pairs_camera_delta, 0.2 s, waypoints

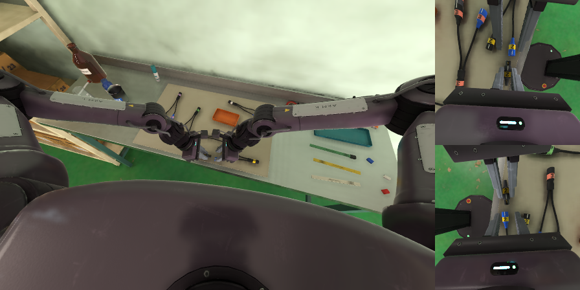R 5 44 635, -46 39 80, 4 -89 45, 32. L -57 45 644, 45 42 79, -4 89 -45, 15. Base. Camera 628, 0 -45 -89

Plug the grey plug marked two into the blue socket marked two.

R: position x=+1 y=+11 z=+22 rotation rx=+0.0 ry=-0.3 rz=-0.9 | L: position x=+5 y=+7 z=+9 rotation rx=-0.1 ry=-0.2 rz=-1.6 grip=-15 | base forward=+0 left=+0 turn_left=+0.0
